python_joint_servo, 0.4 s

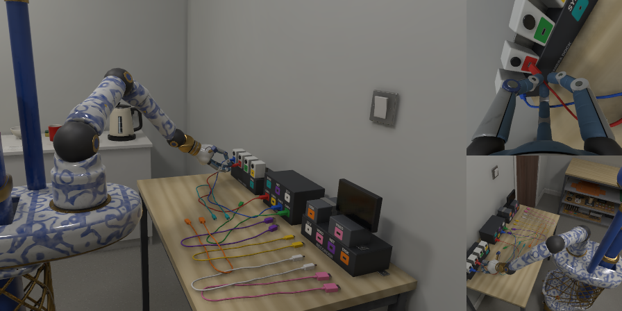R joints -66 61 -31 89 94 -25 143, 638 337 75, 86 -11 -50, -50 6 -86, 9, tips 0 -10 147, 12 7 147, -11 6 147. Torso joints 513. Base. Camera 59 -1050 547, 38 88 -27, 92 -39 4
arm.servo_j([-1.151, 1.071, -0.536, 1.557, 1.647, -0.438, 2.495])
arm.gripper.move(0.009)
arm.move_thumb(0.000, -0.010, 0.147)
arm.move_index(0.012, 0.007, 0.147)
arm.move_middle(-0.011, 0.006, 0.147)
torso.move(0.513)
base.move(0.000, 0.000, 0.000)

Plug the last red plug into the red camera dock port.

arm.servo_j([-1.145, 1.069, -0.537, 1.554, 1.645, -0.434, 2.490])
arm.gripper.move(0.000)
arm.move_thumb(0.000, -0.009, 0.146)
arm.move_index(0.005, 0.004, 0.147)
arm.move_middle(-0.003, 0.001, 0.147)
